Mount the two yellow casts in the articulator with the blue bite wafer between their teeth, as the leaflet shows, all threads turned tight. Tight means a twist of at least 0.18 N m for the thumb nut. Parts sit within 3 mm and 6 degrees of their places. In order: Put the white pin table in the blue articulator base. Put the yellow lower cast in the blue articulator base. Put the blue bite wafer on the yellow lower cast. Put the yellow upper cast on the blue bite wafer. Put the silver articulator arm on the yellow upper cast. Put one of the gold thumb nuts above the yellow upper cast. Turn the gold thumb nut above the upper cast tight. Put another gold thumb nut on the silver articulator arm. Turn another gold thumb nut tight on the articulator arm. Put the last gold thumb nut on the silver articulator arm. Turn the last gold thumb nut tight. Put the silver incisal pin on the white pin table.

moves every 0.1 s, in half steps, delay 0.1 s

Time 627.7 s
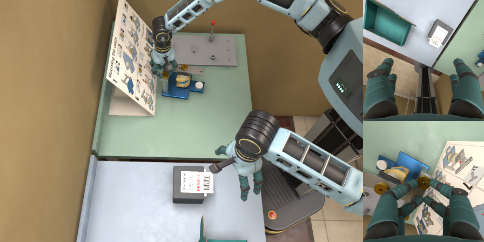C561 R486748442500600500406500467020t519483630i519519631m481507627r481494627e547646446 L538688317500600500456500590111t519566631i519434631m481434631r481566631e607643284

Rr500504499
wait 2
R502498499500498500500t500505498i500491497m500498499r500502499
R502498499500496500500t500499500i500499500m500500499r500500499
R502496499500488500500t500498500i500502500m500502500r500498500
R501496498500484500500t500496500i500504500m500504500r500496500
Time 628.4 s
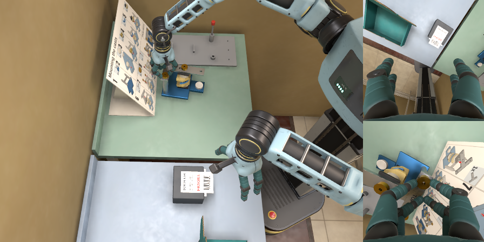C561 R486748442500600500407500464022t519481631i519520631m481507627r481493627e547646446 L539688317500600500456500590111t519566631i519434631m481434631r481566631e607643284

R501498498500480500500t500494500i500506500m500510502r500490502
R501498496500482500500m500512503r500488503
R503498497499488502500t500498500i500502500m500512503r500488503
Rm500509502e500506506
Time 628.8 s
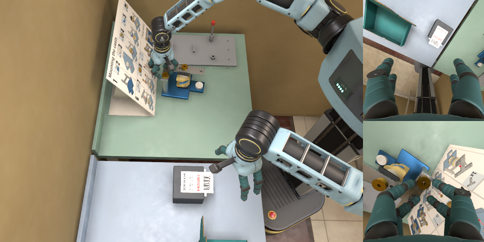C561 R486748441500600500411500455033t519476631i519525631m481516629r481484629e547646446 L539688317500600500456500590111t519566631i519434631m481434631r481566631e607643284

Rr500495501
Ri500499500r500497501
hold
hold
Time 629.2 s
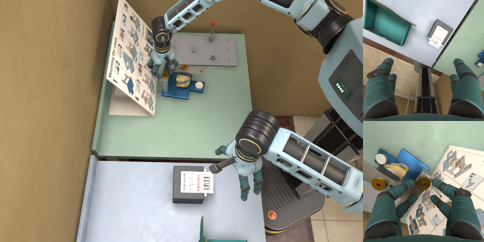C561 R486748441500600500411499454032t519476631i519524631m481523631r481477631e547647447 L539688317500600500456500590111t519566631i519434631m481434631r481566631e607644284

R504498499502502501500t500509500i500494499m500496500r500505500
R504498499502506501500i500494500
R506498500500516500500t500504501r500505500
R506498500500524500500t500499500i500501500m500496500r500505500
R506498502500520500500m500496501r500504500
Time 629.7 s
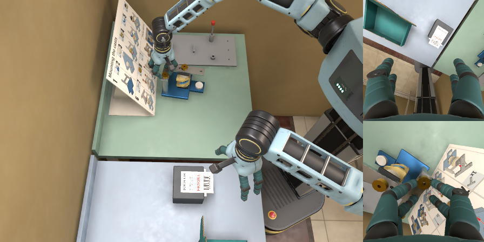C561 R486748441500600500409500459023t519481632i519521632m481519631r481482631e547646447 L539688317500600500456500590111t519566631i519434631m481434631r481566631e607643284

Ri500500499
Rt500503499i500496499m500499500r500502499
Rt500507498i500489497m500494497r500508497
Rt500511497i500484495m500488495r500513495
